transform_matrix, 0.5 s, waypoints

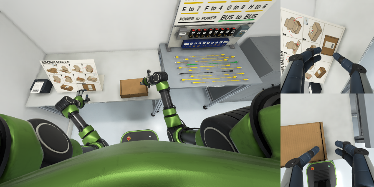R 531 -109 922, 38 -10 -92, -3 -99 10, 40, tips 0 -29 145, 12 28 146, -12 28 146. L 489 407 906, 85 -2 -53, -53 -15 -84, 30, tips 0 24 146, 12 -23 147, -12 -23 147. Base. Camera 93 -5 1678, 42 -4 -91, -8 -100 0
right matrix: 0.925 -0.032 0.379 0.531 0.007 -0.995 -0.102 -0.109 0.380 0.097 -0.920 0.922; gripper: 0.040; thumb: 0.000 -0.029 0.145; index: 0.012 0.028 0.146; middle: -0.012 0.028 0.146
left matrix: 0.066 -0.528 0.847 0.489 -0.989 -0.148 -0.015 0.407 0.134 -0.836 -0.532 0.906; gripper: 0.030; thumb: 0.000 0.024 0.146; index: 0.012 -0.023 0.147; middle: -0.012 -0.023 0.147
base: 0.000 0.000 0.000

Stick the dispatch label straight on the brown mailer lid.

right matrix: 0.925 -0.032 0.379 0.530 0.008 -0.995 -0.102 -0.108 0.380 0.098 -0.920 0.922; index: 0.012 0.029 0.146; middle: -0.012 0.027 0.147
left matrix: -0.069 -0.342 0.937 0.491 -0.998 0.019 -0.066 0.564 0.004 -0.939 -0.343 0.866; gripper: 0.029
